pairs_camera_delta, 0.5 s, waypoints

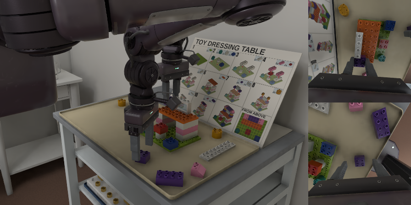R -30 121 758, 0 93 36, -38 33 -87, 74. L 55 -13 931, 0 93 36, -78 22 -59, 31. Base. Camera 422, 0 -94 -35

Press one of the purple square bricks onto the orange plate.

R: position x=+0 y=+14 z=+6 rotation rx=+0.1 ry=-0.1 rz=+0.0 | L: position x=+1 y=+6 z=+1 rotation rx=+0.0 ry=-0.2 rz=+0.0 grip=-31 | base forward=+0 left=+0 turn_left=+0.0
